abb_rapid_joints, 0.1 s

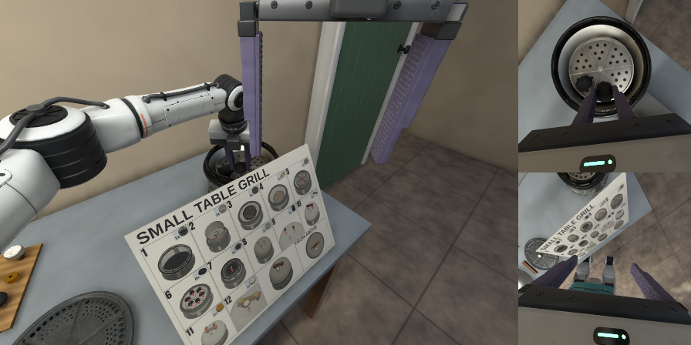R joints 138 16 -99 86 -45 98 -110, 371 -36 418, 0 0 -100, 0 -100 0, 128. L joints 92 11 -97 48 85 -74 41, 683 120 140, 28 1 -96, 4 -100 0, 37. Torso joints 332. Base. Camera 155 9 552, 77 8 -63, 10 -99 0
T_ROB_R: MoveAbsJ [137.7,16.0,-98.9,86.1,-44.7,98.4,-110.1], vmax, fine, tool0;
T_ROB_R: g_MoveTo 128.0;
T_ROB_L: MoveAbsJ [92.0,10.8,-96.9,47.6,85.3,-74.0,40.8], vmax, fine, tool0;
T_ROB_L: g_MoveTo 37.1;
Set_torso [332.2];
Set_base [0.0,0.0,0.0];

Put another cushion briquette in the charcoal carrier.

T_ROB_L: MoveAbsJ [91.5,11.5,-97.0,48.5,84.9,-73.5,41.2], vmax, fine, tool0;
T_ROB_L: g_MoveTo 29.4;
Set_base [0.0,-0.1,0.0];
